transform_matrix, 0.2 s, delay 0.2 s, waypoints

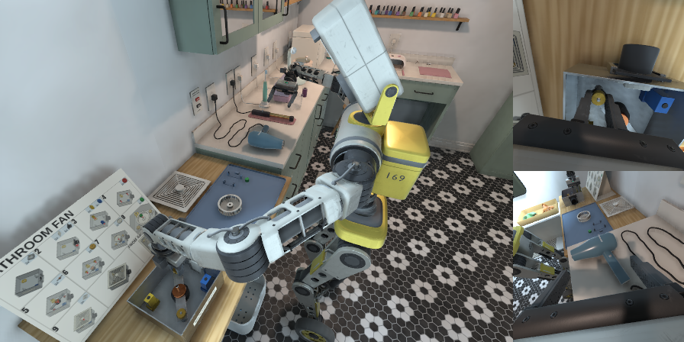R 442 -464 241, 14 81 -57, 98 -17 0, 110. L 481 430 50, 0 0 -100, -99 14 0, 24. Base. Camera 101 685 773, 29 -71 -64, -93 -38 0
right matrix: 0.100 0.985 0.142 0.442 0.565 -0.174 0.806 -0.464 0.819 0.000 -0.574 0.241; gripper: 0.110
left matrix: -0.138 -0.990 -0.002 0.481 -0.990 0.138 -0.002 0.430 0.003 0.002 -1.000 0.050; gripper: 0.024
base: 0.000 0.000 0.000

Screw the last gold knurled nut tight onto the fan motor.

right matrix: 0.101 0.985 0.140 0.443 0.561 -0.173 0.810 -0.464 0.822 -0.003 -0.570 0.240
left matrix: -0.306 -0.952 -0.002 0.481 -0.952 0.306 -0.002 0.430 0.003 0.002 -1.000 0.050; gripper: 0.018
